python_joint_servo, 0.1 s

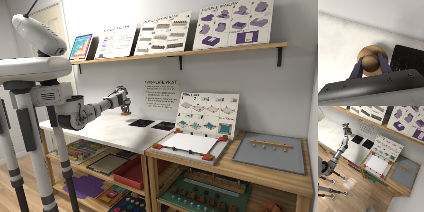R joints -49 93 -91 41 86 -67 16, 514 745 900, 11 41 -90, 97 -26 0, 41. Torso joints 592. Base. Camera 480 -1003 1326, 19 96 -23, 98 -21 -7
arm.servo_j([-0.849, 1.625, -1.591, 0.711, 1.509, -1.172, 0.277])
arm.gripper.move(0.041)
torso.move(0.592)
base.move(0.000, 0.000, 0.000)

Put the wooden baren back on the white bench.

arm.servo_j([-0.848, 1.602, -1.593, 0.709, 1.496, -1.154, 0.276])
arm.gripper.move(0.031)
